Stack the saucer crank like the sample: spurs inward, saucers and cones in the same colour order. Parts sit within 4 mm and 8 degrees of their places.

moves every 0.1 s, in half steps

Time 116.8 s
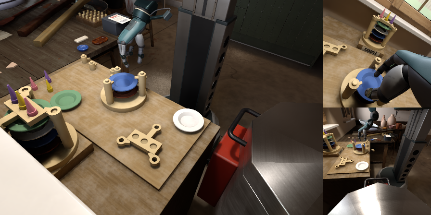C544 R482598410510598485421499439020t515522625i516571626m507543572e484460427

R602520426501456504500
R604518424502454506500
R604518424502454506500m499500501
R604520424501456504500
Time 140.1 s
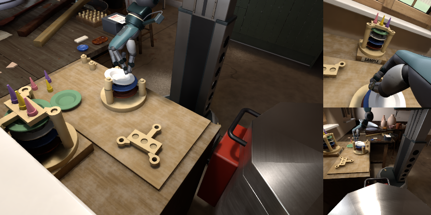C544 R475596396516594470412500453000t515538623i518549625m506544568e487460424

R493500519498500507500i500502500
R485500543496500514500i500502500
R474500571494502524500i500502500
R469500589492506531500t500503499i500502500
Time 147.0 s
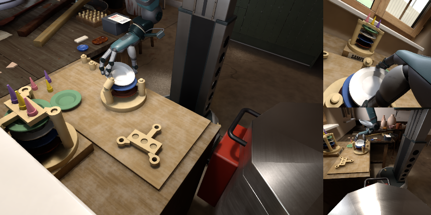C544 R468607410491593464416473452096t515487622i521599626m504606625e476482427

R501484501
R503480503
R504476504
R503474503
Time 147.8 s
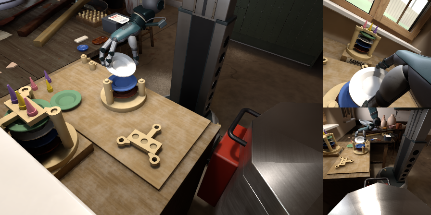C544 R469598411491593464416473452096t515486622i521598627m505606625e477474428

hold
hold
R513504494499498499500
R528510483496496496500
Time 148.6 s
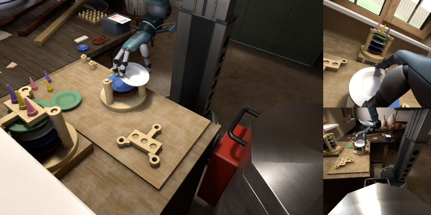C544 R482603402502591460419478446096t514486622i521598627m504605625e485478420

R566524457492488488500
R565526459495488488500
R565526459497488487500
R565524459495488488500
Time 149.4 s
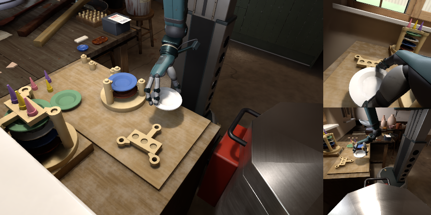C544 R510614385525586455425487435096t514486622i521598627m504605625e508489407

R555538465498492489500
R546548473498494491500
R528548483499496496500
R512542492499498499500
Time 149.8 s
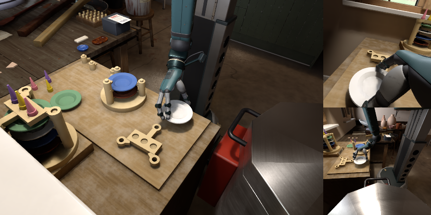C544 R518624379531584455427490432096t514486622i521598627m504605625e516498405

R504534499
R503532500
R500526500500500500500
R499520501
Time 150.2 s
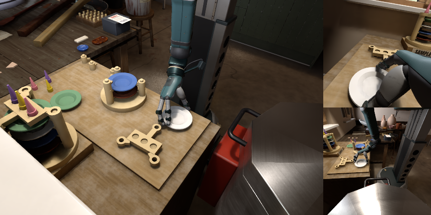C544 R519630379531583455427490432096t514486622i521598627m504605625e517505406

R499510501
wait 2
Rt499504501m501495501
R500500503t500501500m500499500
R500478503t500498500i500501500m500501500
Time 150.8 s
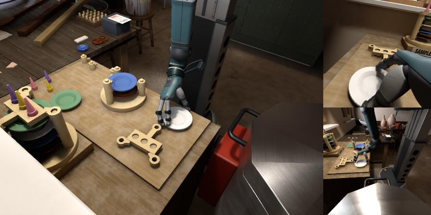C544 R519631380531583455427491432096t516486622i521598627m504606625e517505406

R501448504503498500500t500496499i500504499m500503499
R499418517515496502500t500494498i500508497m500506497
R498400534528492505500t500493496i500510495m500508496
R495400552541488507500t500497497i500510495m500504497
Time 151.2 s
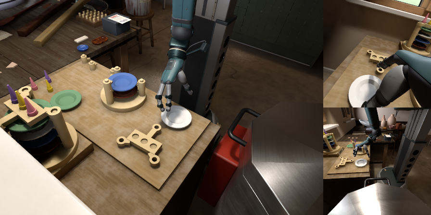C544 R519613385531590468430498429096t515478619i520604625m504613622e516486405

R493412568550482509500t500500499i501511495
R485436585553478509500
R477458598552474510500t500502500i501508496
R471478600549468510500t500501500
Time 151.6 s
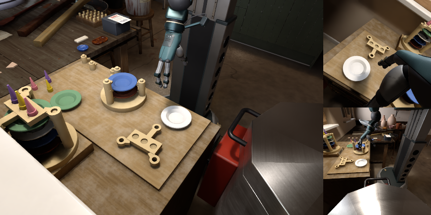C544 R516602402527596502440518422096t515480619i521610623m504613621e511460411

R468492600545462511500
R470502590536454511500
R474504576531448510500
R481504563524446509500
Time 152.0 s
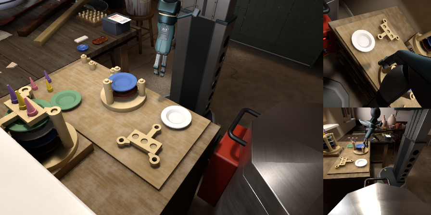C544 R509601423510593537468538413096t515481620i521611622m504613621e503455417

R484504554519444510500
R487504546514444509500
R490504540512444508500
R492504539511444509500
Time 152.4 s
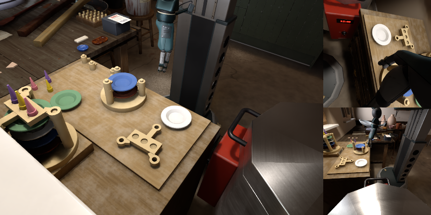C544 R506602433487588545502546411096t515481620i521611622m504613621e500456418

R493504538508444509500
R494502529505452509500
R496500522505464506500
R498500513503482503500
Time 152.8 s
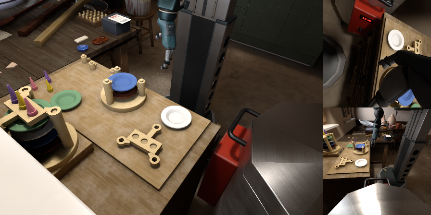C544 R504602438470586542525550417096t515481620i521611622m504613621e498458418

hold
R499500501500500500500
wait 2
Rt500501500i499503498m500495501
Rt500502501i497500499m500470499
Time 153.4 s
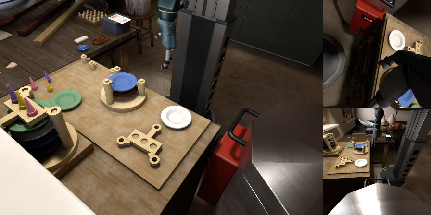C544 R504602439468585541527550418096t515481620i521611622m504612621e498458418

Rt500504503i496497501m501445483
Rt500507503i495496501m502440461
Rt500505502m502460456
Rm502483473
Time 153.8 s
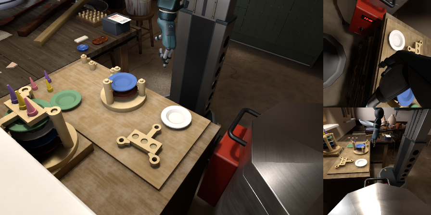C544 R504602439468585541527550418075t515487622i516604624m505548589e497458418

Rm501496490
Rm500499495
hold
hold
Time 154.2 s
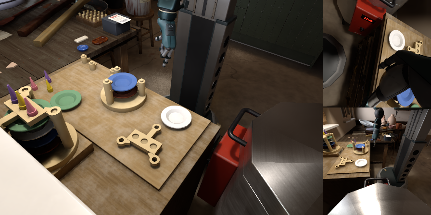C544 R504602439468585541527550418071t515487623i515603625m506544576e498458418

hold
hold
hold
hold
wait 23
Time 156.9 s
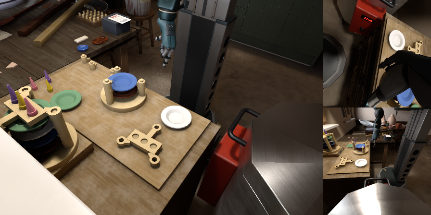C544 R504602439468585541527550418071t515488623i515604624m506544575e498458418

hold
hold
hold
hold
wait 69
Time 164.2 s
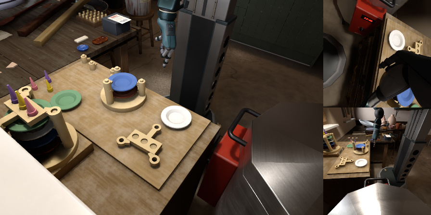C544 R504602439468585541527550418072t515488623i515604624m506544575e498458418

hold
hold
hold
hold
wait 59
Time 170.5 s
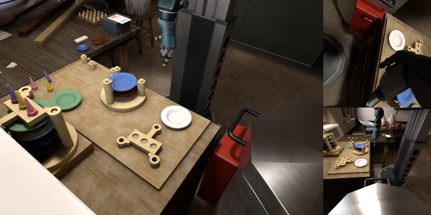C544 R504602439468585541527550418072t515488623i515604624m506544575e498458418

hold
hold
hold
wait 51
R490502509499514499500t500510502i500492501
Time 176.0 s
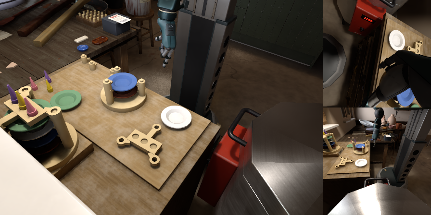C544 R504602439468585541527550418072t515488623i515604624m506544575e498458418

R479504521500528497500t500515502i500487501
R467504535499544496500t500515502i500488501
R459504544497554497500i500494499
R454506548497560497500i500493499
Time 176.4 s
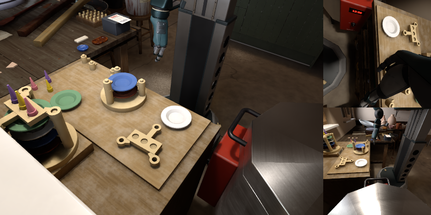C544 R499603446484586548503549413048t516504627i515590626m506544575e486459425

R455506548497560497500t500501498i500491500
R456504547497560497500t500505499i500489500
R459504550497560497500t500508499i500490500
R461506553497560497500t500509500i500496500
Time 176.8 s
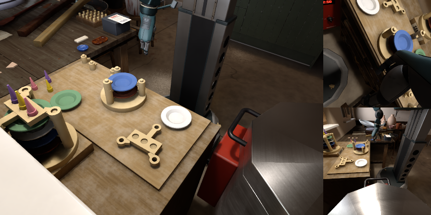C544 R491605455508588548466547419038t515508625i515579626m506544575e472460439

R465508555496560498500t500510500i500496500
R471508555494560500500t500502500i500495499m500500499
R475508557494560500500t500502500i500498500
R478508560494560500500t500499500i500499500
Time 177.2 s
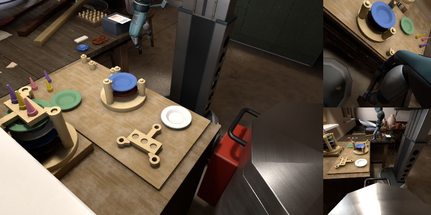C544 R485606466528589536434545440029t515515625i515574625m506544574e462462456

R482508561494560500500t500504500i500496500
R488508562496560501500i499500500
R492510563494560502500i500497499
R499512565496560504500i500502500
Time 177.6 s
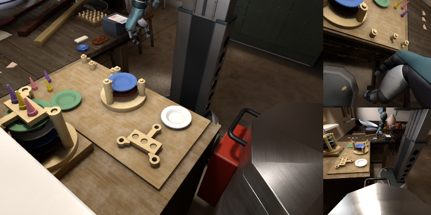C544 R483608477540590517414543473026t516518625i515574625m506544574e455466475

R503512567496558504500
R509512567496560504500
R513512569496560504500
R517514570497560505500
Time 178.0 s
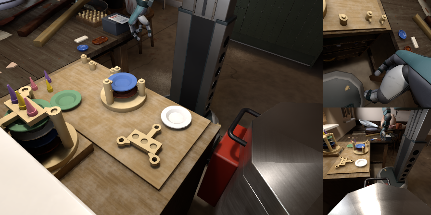C544 R484611490540591495409541511026t516519625i515575625m506544574e454471497

R523514568497558508500
R530516561497558508500
R541520555497560508500
R554524543498560510500
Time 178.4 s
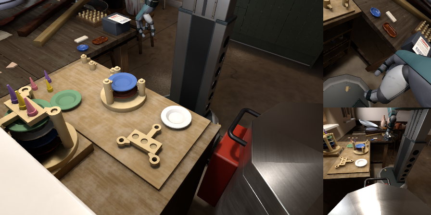C544 R490615502529593477420537548026t516519625i515575625m506544574e458479520

R570526528499558511500
R587530508499558511500
R595532493501556513500
R582526487502548509500
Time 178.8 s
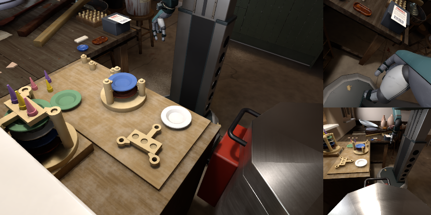C544 R506621504509594468445531577026t516519625i515575625m506544574e470501540

R559518488502536506500
R529510493503520503500
hold
hold
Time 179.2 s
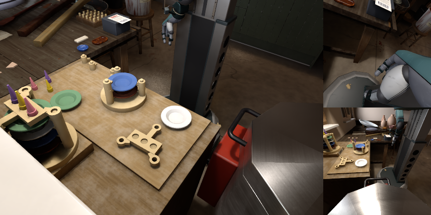C544 R513623502500595468458529586026t516519625i515575625m506544574e479513546

hold
hold
R500502500
R500508500500500500500e500508500
R500516500e500516500
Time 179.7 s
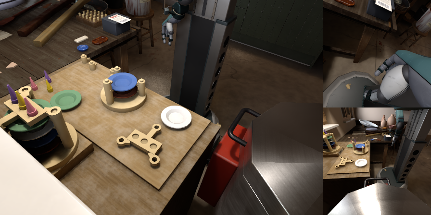C544 R513624502500595468458529586026t516519625i515575625m506544574e479513547

R500524500e500524500
R500530500e500530500
R501536499e500536500
R501540499e500538500
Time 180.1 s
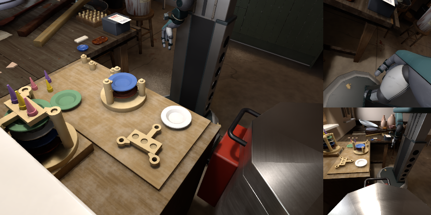C544 R513630502500595468458529586026t516519625i515575625m506544574e479520546

R500544500e501540499
R500540500e500538500
R500538500e499538501
R500538500e499538501
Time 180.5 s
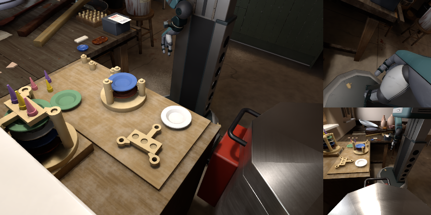C544 R513639502500595468458529586026t516519625i515575625m506544574e479528546

R499540501e500538500
R499538501e500536500
R500534500e499536501
R500540500e500540500
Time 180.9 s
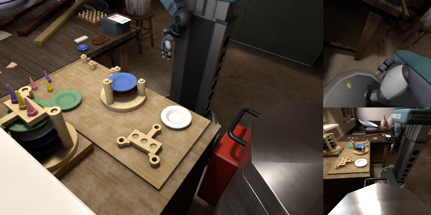C544 R513647502500595468458529586026t516519625i515575625m506544574e479536546

R500542500e500540500
R500536500e500536500
R500536500e500536500
R500536500e501536501
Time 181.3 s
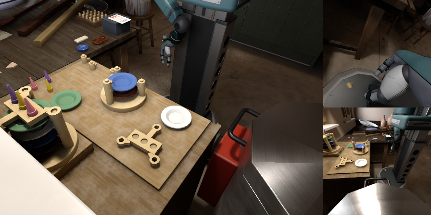C544 R513656502500595468458529586026t516519625i515575625m506544574e479544546

R500536500e500536500
R500534500e499534501
R500536500e499536501
R500538500e500538500
